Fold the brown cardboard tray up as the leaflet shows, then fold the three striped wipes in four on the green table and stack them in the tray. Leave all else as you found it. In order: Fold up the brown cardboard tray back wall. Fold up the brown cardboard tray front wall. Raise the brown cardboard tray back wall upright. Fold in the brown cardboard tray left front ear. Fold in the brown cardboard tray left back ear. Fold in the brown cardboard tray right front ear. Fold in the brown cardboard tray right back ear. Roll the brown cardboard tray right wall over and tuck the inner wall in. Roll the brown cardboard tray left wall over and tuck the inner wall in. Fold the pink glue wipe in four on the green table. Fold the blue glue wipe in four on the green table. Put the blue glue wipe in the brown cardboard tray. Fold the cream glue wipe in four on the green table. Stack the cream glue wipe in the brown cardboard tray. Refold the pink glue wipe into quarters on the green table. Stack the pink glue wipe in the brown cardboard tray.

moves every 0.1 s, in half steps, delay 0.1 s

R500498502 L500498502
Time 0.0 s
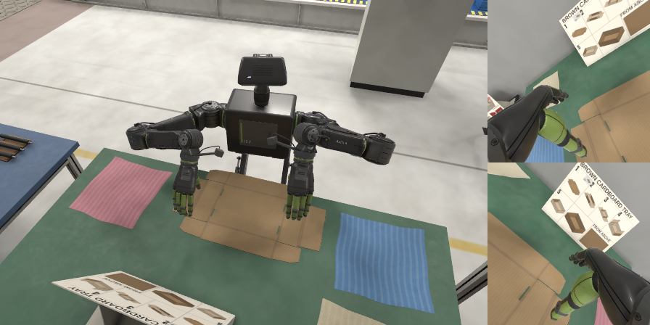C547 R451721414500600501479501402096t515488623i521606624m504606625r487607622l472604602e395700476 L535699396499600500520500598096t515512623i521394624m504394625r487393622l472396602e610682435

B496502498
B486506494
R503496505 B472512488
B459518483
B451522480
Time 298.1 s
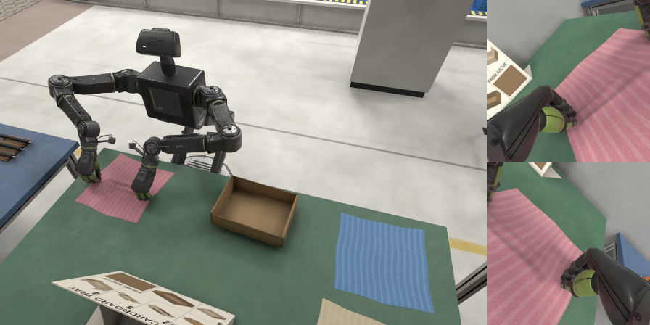C547 R339749462501600502479502402000t515539626i522549625m504547626r488547622l473551610e295686544 L395747440501600502549498587000t516462626i522447626m504447626r487453622l472451609e483702473

R498508502t500511497i499498499m501498499 L502506502t503464484i498518492m501511496
Rt502527489i498487494m501494496 Lt505453473i497524487m501514493
R498506502t505541479i497478490m501489494 L502506500
Rt506545474i496475487m501488493 L502506500
Rt506542475m501488493
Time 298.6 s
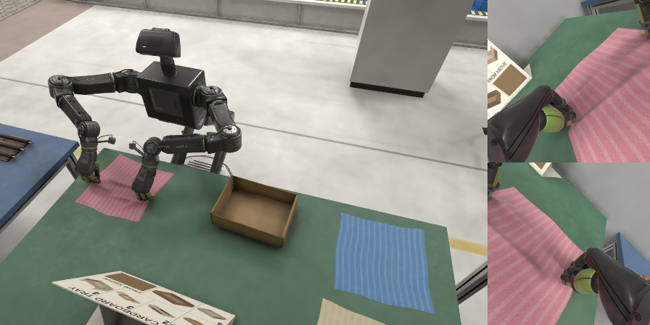C547 R339749462501600502479503402000t514547624i522550626m504547625r488547622l473549609e295686544 L396748440501600502549498587000t517456625i521449625m506448625r487453622l472451609e483702473

Ri496475487
hold
R500506502
hold
hold
hold
hold
hold
hold
hold
hold
hold
L500506502
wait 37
Rt508538476
hold
hold
hold
hold
hold
hold
hold
hold
hold
hold
hold
hold
hold
hold
hold
hold
hold
hold
Rt506529483i497484492m501495496r499505501l498504501 Lt502467482i498517492m499507496r500495501l499496501
Rt503501497i499504499m499513501r499518502l497512502 Lt499496496i500496499m498491500r499482502l497483502
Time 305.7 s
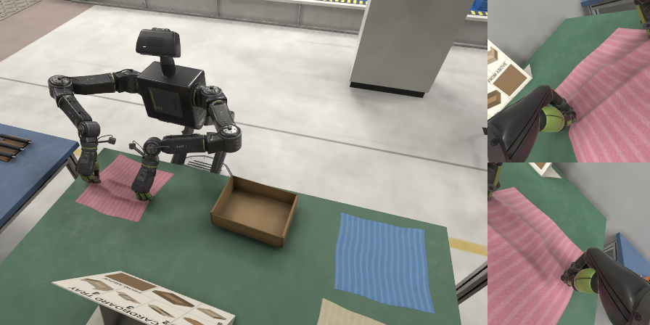C547 R339749462501600502479502402000t513548624i522549625m503546625r488547622l473549610e295686544 L396748440501600502549498587000t517456625i521449626m506448626r487453622l472451609e483702473

Rt502472501i500525501m500531503r499528501l498526501 Lt498523500i501475501m498477500r499475501l499470501
Rt502467502i500526501m499530502r500528500l500527499 Lt498529501i499476500m499474500r500476499
Rt502469502i499529499m501524500r501516498 Lt499534500i498475499m499477499r502486498
R498506502t500484500i498523498m502518499r501508498l502509498 Lt499517500i498477498m499483499r501490499l502492498
Ri498517497m502513498l501505499 Lt499506499i498482498m499489499
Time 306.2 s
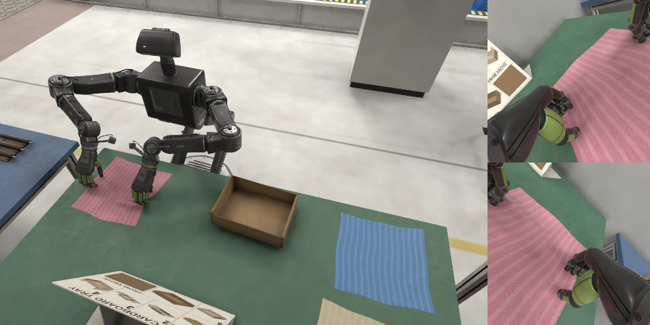C547 R339749463501600502479502402044t515517625i521577625m503576625r487578622l471579610e295686544 L396748440501600502549498587047t516485624i521425625m504421624r487424622l471421610e483702473

Ri499511498m502510499 Li499487499m500492500r500496500
R500504502i500502500m501506500 Lt500499500m500496501
R500506502t500498500i501493502m500503501 Li500499500m500498501
Rt500503500i501493503m499503502r500499500l500499500 L502504502i500502501m500500502
Rt500510499i501492501m499500501 Li501505501m500501502
